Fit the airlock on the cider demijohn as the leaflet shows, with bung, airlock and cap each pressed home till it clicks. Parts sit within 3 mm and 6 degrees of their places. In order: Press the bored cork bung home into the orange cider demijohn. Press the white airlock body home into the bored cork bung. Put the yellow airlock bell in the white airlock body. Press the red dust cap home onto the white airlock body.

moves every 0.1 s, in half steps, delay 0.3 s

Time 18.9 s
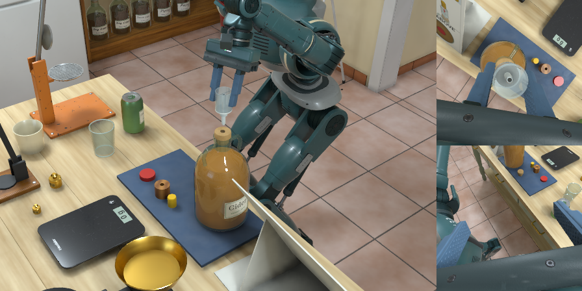C537 R491649685511557419403487478110e451677761 L504678524481593467413500550037e566672571

L500526500
L500532500
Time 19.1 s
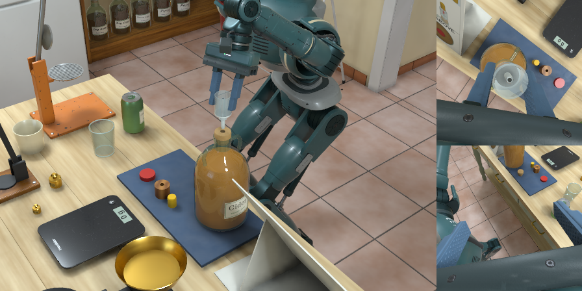C537 R491649685511557419403487478110e451677761 L504679523481592467413500550037e567673571

L500534500
L500534500
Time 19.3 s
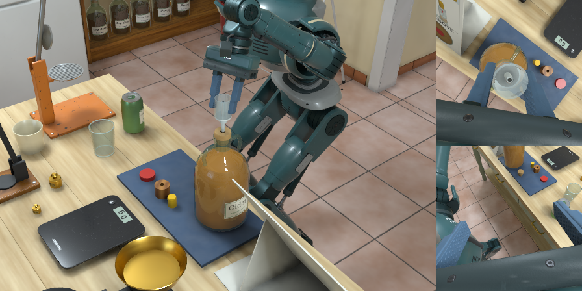C537 R491649685511557419403487478110e451677761 L504681523481592467413500550037e568674570

L500528500
L498532500
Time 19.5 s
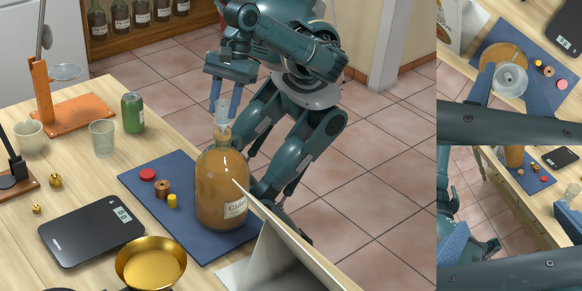C537 R491649685511557419403487478110e451677761 L504685523481592467413500550037e569677569

hold
hold
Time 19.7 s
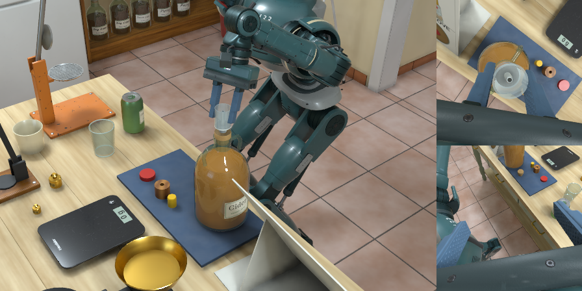C537 R491649685511557418403487478110e451677761 L504687523480592466413500550037e571678568

L500514496
L500500496
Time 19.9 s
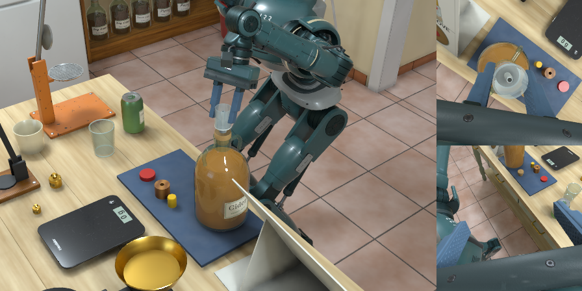C537 R491649686511557418403487478110e451677761 L504687523480591465413500550037e572679568

L500496498
hold
